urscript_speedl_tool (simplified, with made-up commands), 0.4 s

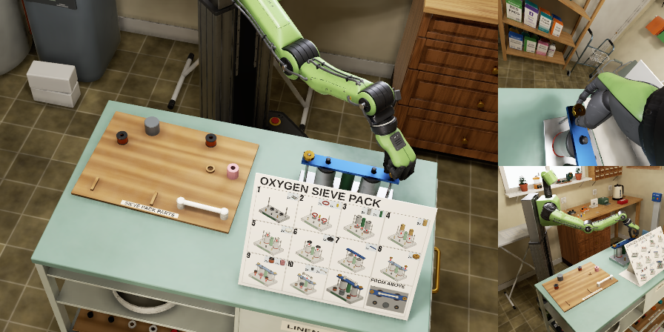R 432 1349 1088, 0 100 0, 63 0 -77, 12, tips 9 28 125, 21 65 125, 7 44 70, -10 42 62. Base. Camera 1500, 3 78 63, 100 -4 0

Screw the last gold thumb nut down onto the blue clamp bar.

speedl(in_tool([0.000, 0.000, 0.000, 0.00, 0.00, 0.00]), a=5)
rq_move(215)
set_thumb([-0.004, -0.041, 0.007])
set_index([-0.011, 0.039, 0.009])
set_middle([0.000, 0.000, 0.000])
set_ring([0.000, 0.000, 0.000])
set_base([0.000, 0.000, 0.000])
